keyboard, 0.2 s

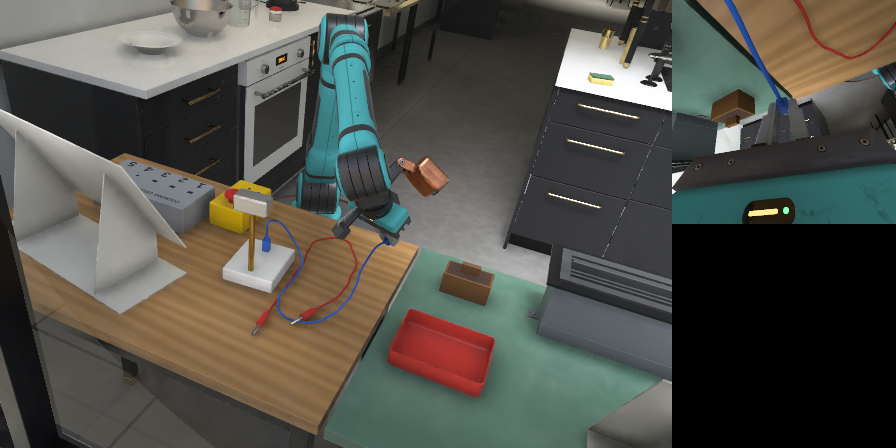R 175 601 941, 37 83 42, -75 -1 67, 14. Base. Camera 713, 6 52 85, 99 -11 0

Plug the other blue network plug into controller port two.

> a30 r32 w8 k5 e6 j5 x14
